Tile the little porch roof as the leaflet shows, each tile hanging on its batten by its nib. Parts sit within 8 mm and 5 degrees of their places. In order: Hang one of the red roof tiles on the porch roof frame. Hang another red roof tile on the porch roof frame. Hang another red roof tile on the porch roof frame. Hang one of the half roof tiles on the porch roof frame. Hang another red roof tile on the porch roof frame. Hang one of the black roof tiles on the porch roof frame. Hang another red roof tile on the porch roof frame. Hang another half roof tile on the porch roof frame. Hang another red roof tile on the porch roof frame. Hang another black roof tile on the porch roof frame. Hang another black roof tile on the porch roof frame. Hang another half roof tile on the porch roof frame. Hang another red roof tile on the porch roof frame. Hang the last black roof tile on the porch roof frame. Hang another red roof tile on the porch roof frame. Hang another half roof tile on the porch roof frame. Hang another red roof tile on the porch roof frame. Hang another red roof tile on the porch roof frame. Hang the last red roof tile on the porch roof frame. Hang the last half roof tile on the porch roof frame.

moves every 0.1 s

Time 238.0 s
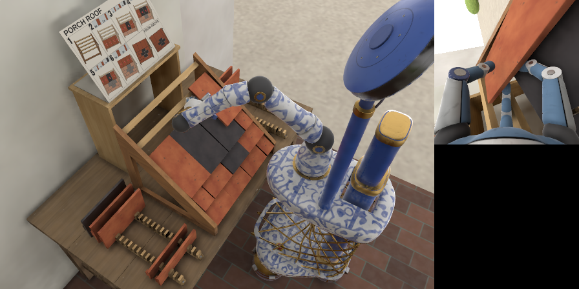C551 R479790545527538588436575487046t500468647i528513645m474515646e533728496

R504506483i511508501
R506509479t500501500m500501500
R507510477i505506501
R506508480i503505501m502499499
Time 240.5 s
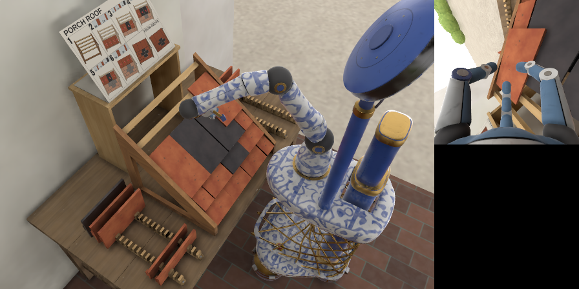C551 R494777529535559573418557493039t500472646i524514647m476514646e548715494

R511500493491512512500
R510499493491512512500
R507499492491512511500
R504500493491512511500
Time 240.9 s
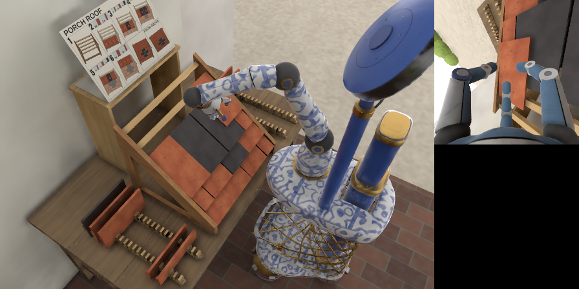C551 R498777526535574558409542502039t500472646i524514647m476514646e554711495

R503500492491513511500
R501499492491513511500
R498500492491512511500
R494500492491512511500
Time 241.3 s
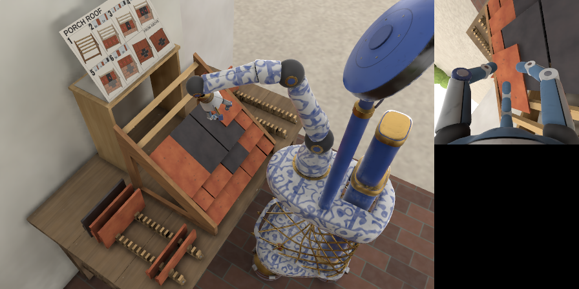C551 R498778521530587539405526516039t500472646i524514647m476514646e558710496

R491500492491512511500
R487501491491512512500
R482501490492512512500
R476501490492512511500
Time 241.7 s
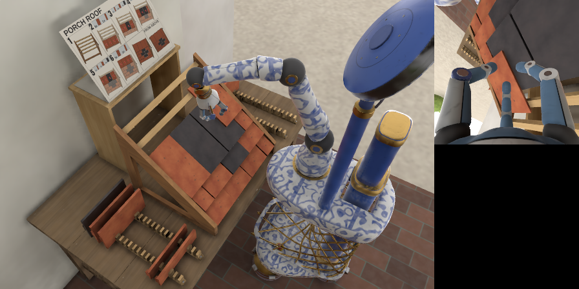C551 R492778517522594525405515529039t500472646i524514647m476514646e559709498

R470501490491511511500
R467501490492510510500
R470501491494508508500
R474501492495506507500
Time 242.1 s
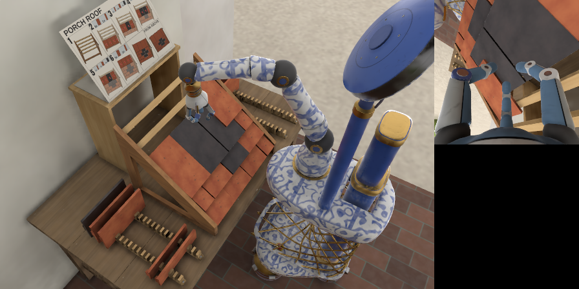C551 R478779512511599511410506542039t500472646i524514647m476514646e553713500

R484500496497504505500
hold
hold
R500500500
hold
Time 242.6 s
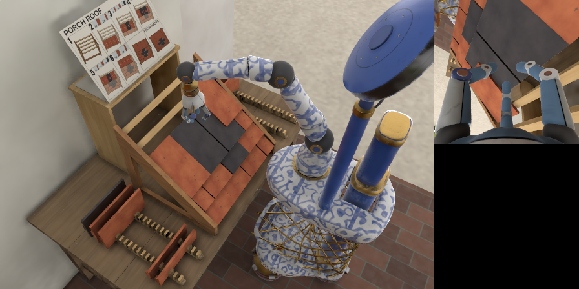C551 R475779511508599509411503544039t500472646i524514647m476514646e551714500

R500497500e500496503
R501490500e500489503
R501482500e500482501
R500475500e500479500
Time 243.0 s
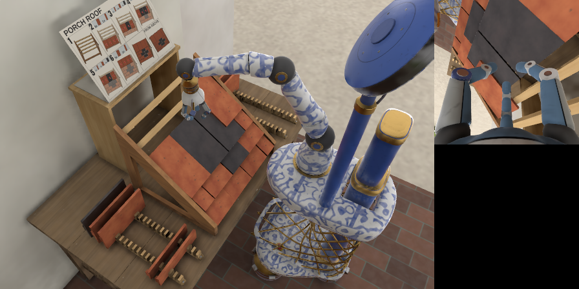C551 R475773511508599509410504544039t500472646i524514647m476514646e551710501

R500472500e500478500
R500475501e500479500
R500479500e500480500
R500481500e499480500
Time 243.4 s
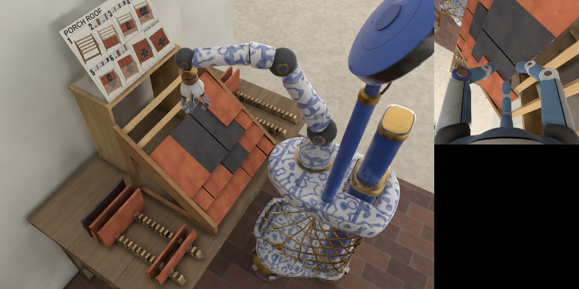C551 R475764511508599509410503544039t500472646i524514647m476514646e551701501

R501481500e500479500
R501482500e500479500
R500486500e500480501
hold
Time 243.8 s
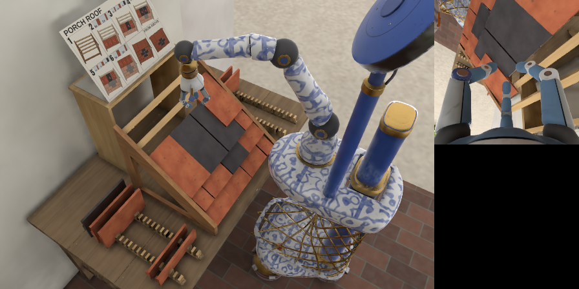C551 R475756511508599509410503544039t500472646i524514647m476514646e551693501

hold
hold
hold
hold
hold
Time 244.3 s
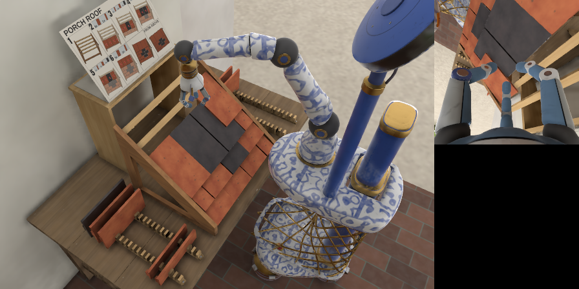C551 R475757511508599509410503544039t500472646i524514647m476514646e551692501

B501505500
B503512500
B504520500
B506527500
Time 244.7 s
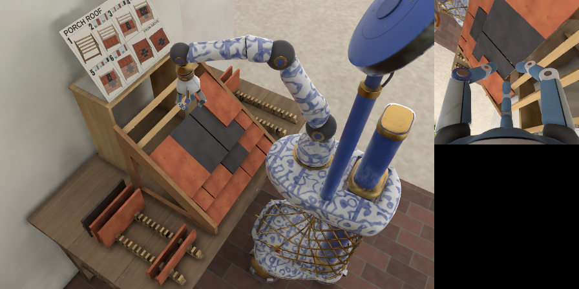C551 R471757507508599509410503544039t500472646i524514647m476514646e548692498

B508535500
B509541500
B510546500
B511551500
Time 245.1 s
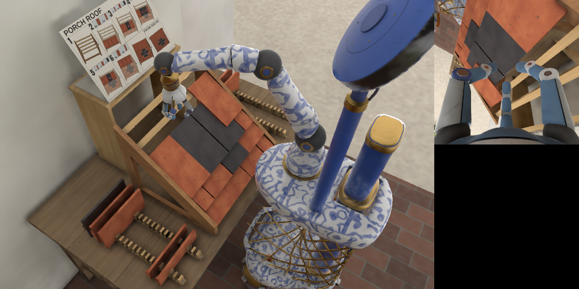C551 R458756494508599509410503544039t500472646i524514647m476514646e536692486

B512555500
B513557500
B513559500
B513560500
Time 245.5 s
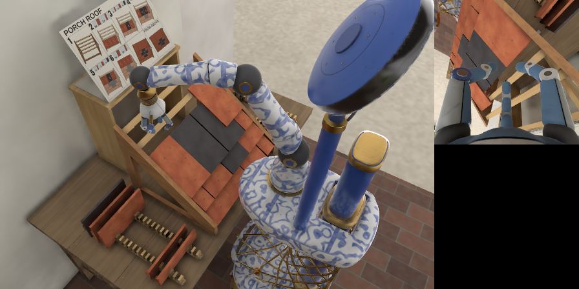C551 R441757476508599509410503544039t500472646i524514647m476514646e519692468

B513559501
B513556501
B512553500
B511550500
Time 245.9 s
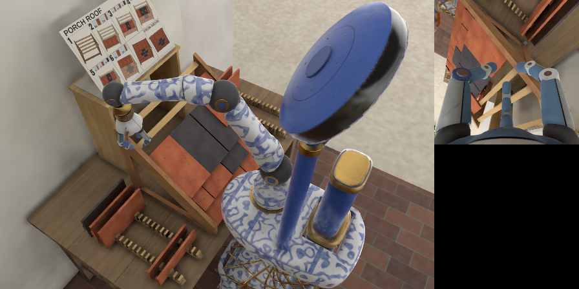C551 R426757460508599509410503544039t500472646i524514647m476514646e502692450

B510546500
B509540500
B507533500
B505525500
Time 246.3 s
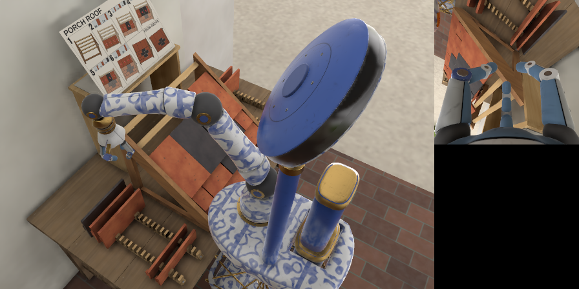C551 R413757446508599509410504544039t500472646i524514647m476514646e489692437

B504518500
B502510500
hold
hold
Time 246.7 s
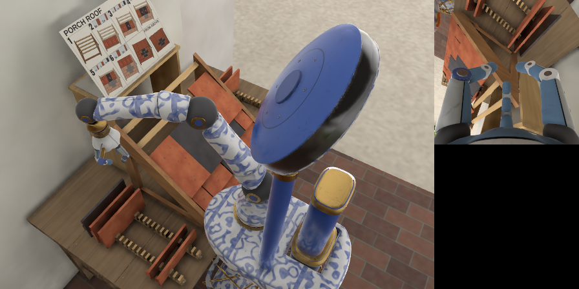C551 R410757443508599509410504544039t500472646i524514647m476514646e486692434

hold
hold
hold
hold
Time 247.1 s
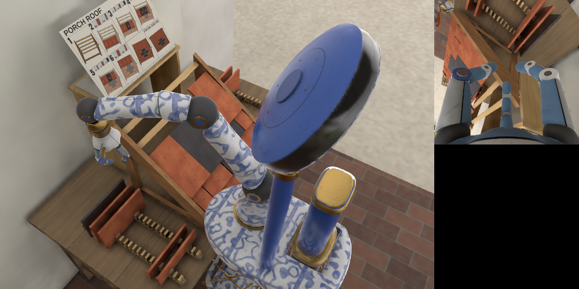C551 R410756443508599509410503544039t500472646i524514647m476514646e486692434

R494510499499501501500
R486523498499502502500
R478535497498503502500
R474543497498503503500
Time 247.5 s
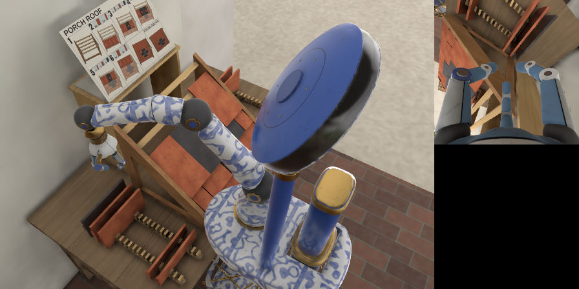C551 R404767442506600506412503547039t500472646i524514647m476514646e482695435

R471547496498503503500
R471547496498503503500
R471547496498502503500
R471547496498502504500
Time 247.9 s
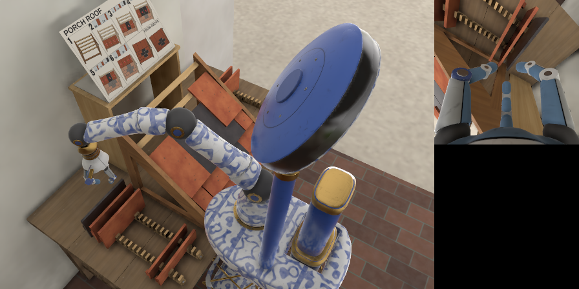C551 R391787440503600503414501550039t500472646i524514647m476514646e470706436

R470547496498502504500
R471547496499502503500
R471547495499501502500
R473547496499501502500
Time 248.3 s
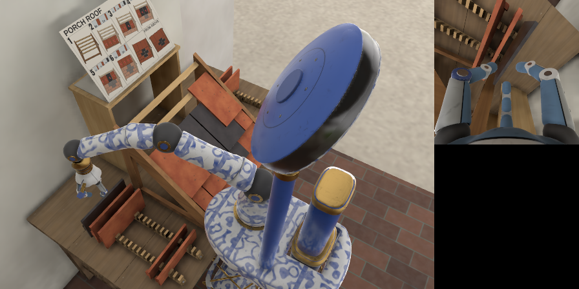C551 R380805439501600501415500552039t500472646i524514647m476514646e459722436

R479544497
R486539498
R491528499
R495519500
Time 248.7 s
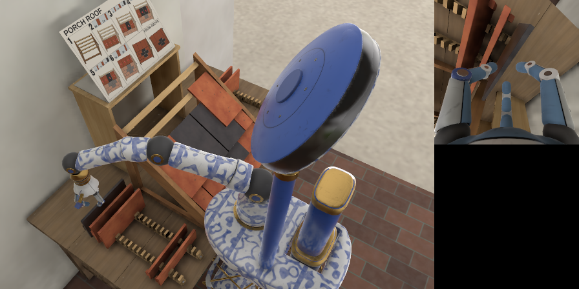C551 R373822438500600501415500553039t500472646i524514647m476514646e452737435

R498510500
hold
hold
hold
R500511502t500505500i495497500m504498500
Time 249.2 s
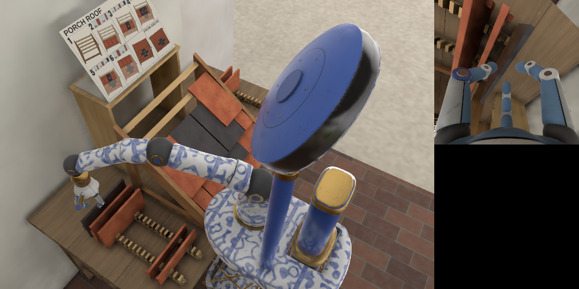C551 R373824438500600501415499553039t500472646i524514647m476514646e451738435

R500523503
R499525503t500505500i495497500m504498500
R500519501t500505500i495497500m504498500
R500511500t500505500i495497500m504498500
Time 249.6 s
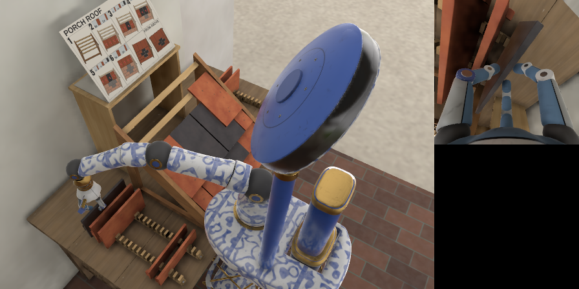C551 R373833439500600501415500553028t500479646i518511647m480511646e450744435

Rt500505500i495497499m504498500
Rt500505500i495497499m504498500
Rt500500501i495497500m504498500
Rt500499500m504498500
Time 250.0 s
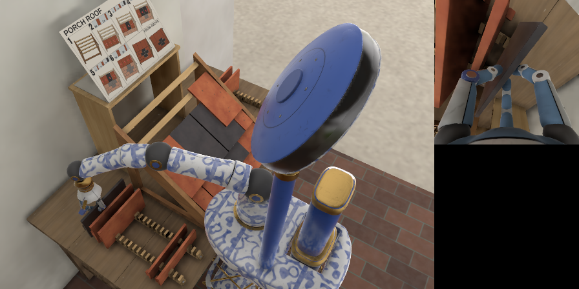C551 R373834439500600501415499553018t500483647i513508647m485509647e450745435

Ri495497500m504497500
Ri495496499m504497500
Ri494496499m504497500
Ri494496499m505497500
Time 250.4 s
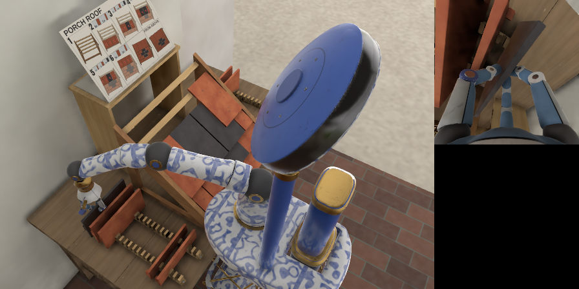C551 R373834439500600501415499553012t500481647i509506647m489506647e450745435

Rm505497499
Rt500502499i498498499m501499499
Rt500514493i485490489m514492490
Rt500525486i472483475m527484477
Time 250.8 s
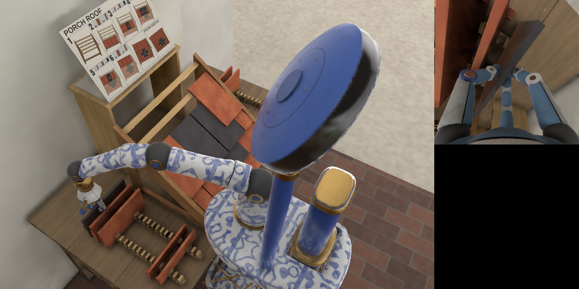C551 R373834439500600501415499553007t500481647i505504647m492505646e450745435

Rt500532480i466479464m533480467
Rt500530481i467479466m532481469
hold
Ri467479466
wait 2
R501498501
hold
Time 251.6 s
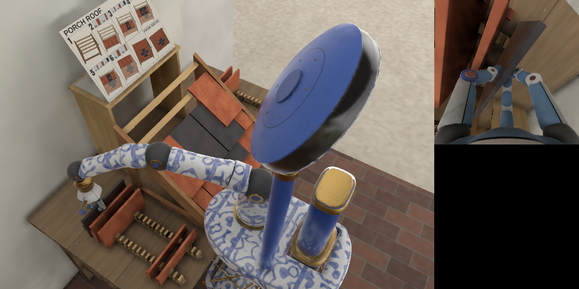C551 R373834439500600501415499553004t500484646i504504646m494504645e450745435

hold
hold
R501491501493501504500
R501483502487501508500
R502480503484500511500
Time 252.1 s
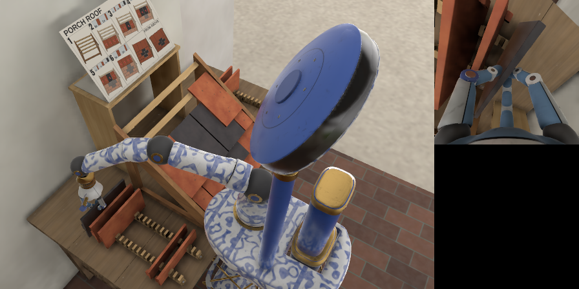C551 R373831439494599492416500554004t500484646i504504646m494504645e452739441

R502482502483500511500
R502482502483500510500
R502480502484500510500e520491536
R501471501487500509500
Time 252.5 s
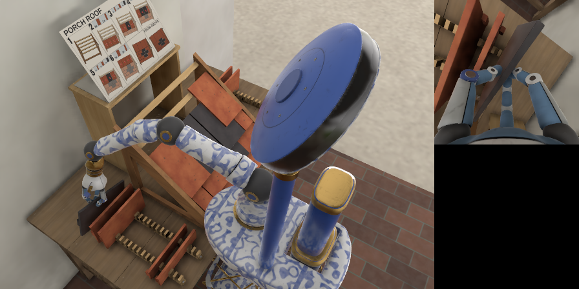C551 R373824439480593469415499553004t500484646i504504646m494504645e460733455

R501461501490500507500
R501450500491500505500
R502444501492500504500
R501441502495500503500
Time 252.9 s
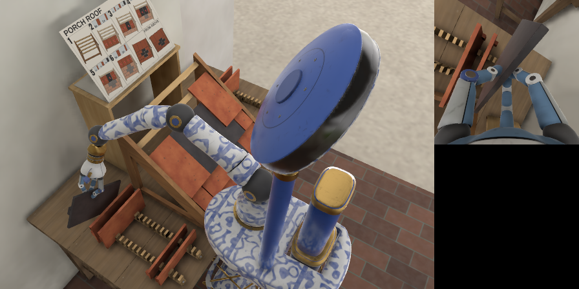C551 R373805439472586458416499554004t500484646i504504646m494504645e468725461

R502440501
R504440500499501500500
R507441501499503500500
R512442503499506500500
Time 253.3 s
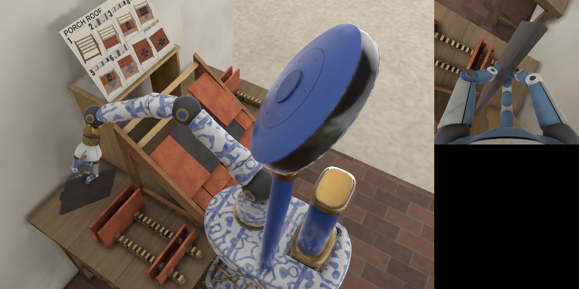C551 R374784439470585457416499555004t500484646i504504646m494504645e474714458

R516443504500509500500
R521445504500511500500
R524447505500513500500
R529455508499516499500
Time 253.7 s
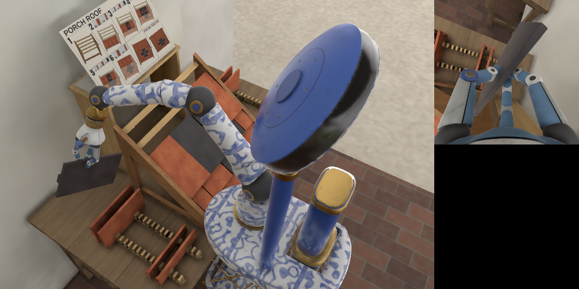C551 R383759441463585462427498568004t500484646i504504646m494504645e486699453

R534464509499518499500
R536471510500519500500
R536475510500520500500
R536477511500520500500
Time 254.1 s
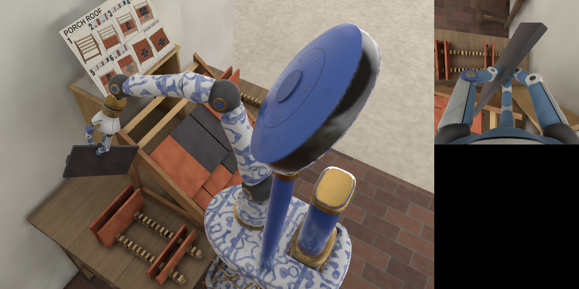C551 R395747445455585472445498584004t500484646i504504646m494504645e504686443

R536478512500519499500
R537480514500519499500
R537484515499520500500
R538491515499520500500
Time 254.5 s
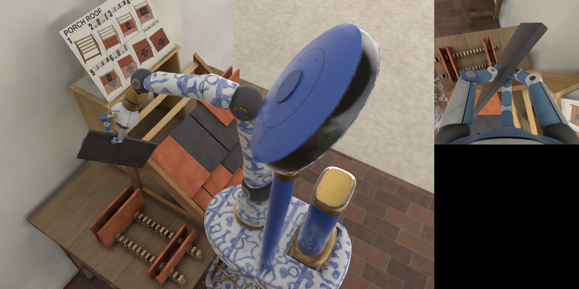C551 R410739451448584486471499596004t500484646i504504646m494504645e519679428

R538497516500519499500
R538502518500519499500
R539505521500520499500
R540506523500520499500
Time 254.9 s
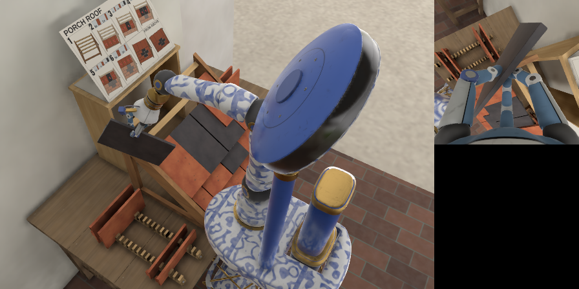C551 R428740460446584502504500600004t500484646i504504646m494504645e529678414

R541506525500519499500e511502472
R543507528500519499500e507503475
R544508532500519500500e505503481
R543508535500517500500e503502489
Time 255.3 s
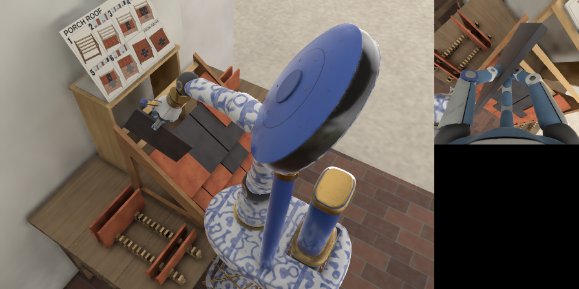C551 R445744473449584517532500595004t500484646i504504646m494504645e533679404

R541509537500515499500e499501496
R539511539500513499500
R536513540500511499500
R528518535500508499500
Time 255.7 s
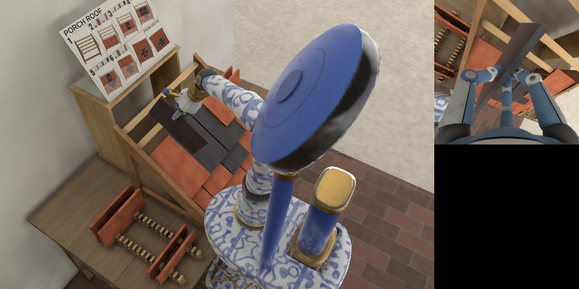C551 R462749489453584526549500587004t500484646i504504646m494504645e532679405

R518522527
R508520517501502500500
R503515510
R501508504
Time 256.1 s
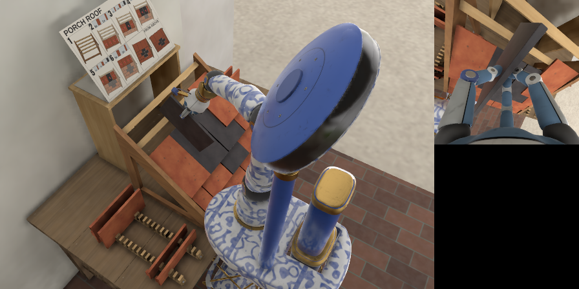C551 R466758498455584529553500585004t500484646i504504646m494504645e530678412

hold
hold
hold
hold
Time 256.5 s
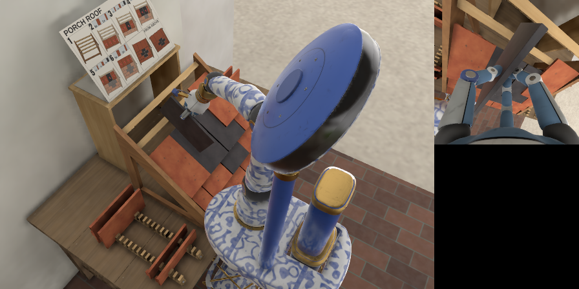C551 R466759498455584529553500585004t500484646i504504646m494504645e530678413

hold
R500498499
hold
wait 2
R495507505500498499500
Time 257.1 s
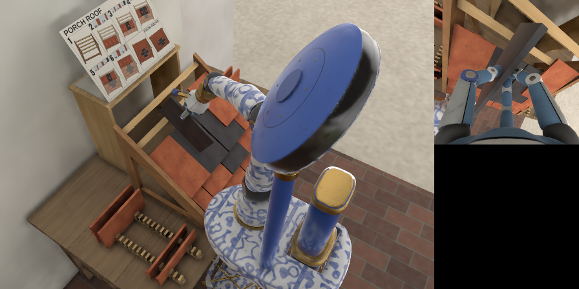C551 R466759498455584529553499585004t500484646i504504646m494504645e530678413

R491515509501496498500
R490515509
R495509505499498500500
R502504508495496503500
